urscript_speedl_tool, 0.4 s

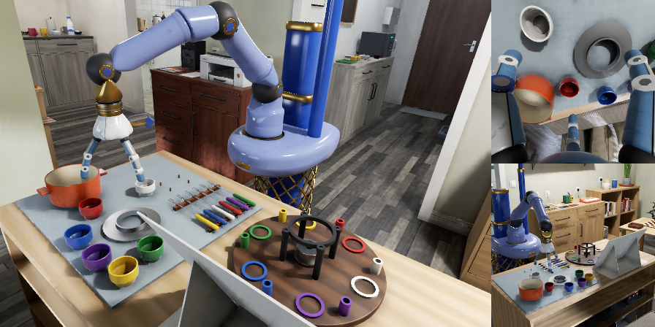R -312 386 734, 2 100 0, -4 0 -100, 142, tips 0 -82 147, 71 41 147, -71 41 147. Base. Camera 531, 2 44 90, 100 -6 0

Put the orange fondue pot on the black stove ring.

speedl(in_tool([-0.232, -0.068, 0.001, 0.00, 0.00, 0.18]), a=5)
rq_move(0)
set_thumb([0.000, 0.000, 0.000])
set_index([0.000, 0.000, 0.000])
set_middle([0.000, 0.000, 0.000])
set_base([0.000, 0.000, 0.000])
